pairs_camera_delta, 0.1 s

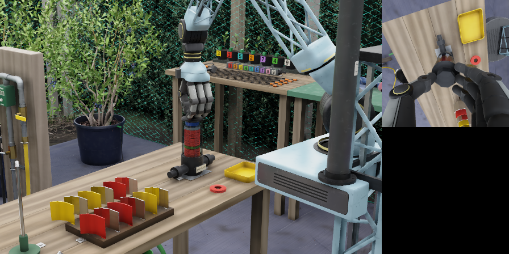R 5 -59 1991, 0 96 28, 53 24 -82, 42, tips 0 -33 176, 30 29 178, 0 32 179, -30 29 178. Camera 745, 0 -96 -28

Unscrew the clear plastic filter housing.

position x=-1 y=+0 z=+1 rotation rx=+0.1 ry=-0.1 rz=-0.1 grip=-15 thumb thumb_x=+0 thumb_y=+7 thumb_z=-1 index index_x=+0 index_y=-7 index_z=+0 middle middle_x=+0 middle_y=-2 middle_z=-1 ring ring_x=+0 ring_y=-6 ring_z=-1
